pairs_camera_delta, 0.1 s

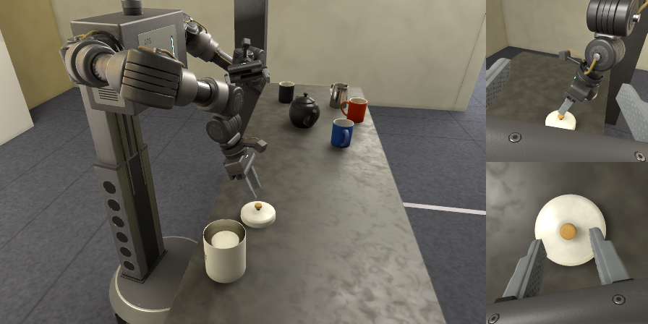R 32 79 955, 39 84 37, -27 49 -83, 45. L 18 -247 1037, 10 57 -82, -98 19 1, 110. Camera 651, 0 -86 -51

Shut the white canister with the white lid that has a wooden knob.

R: position x=+1 y=+4 z=+2 rotation rx=+0.1 ry=+0.0 rz=+0.0 | L: position x=+0 y=+0 z=-1
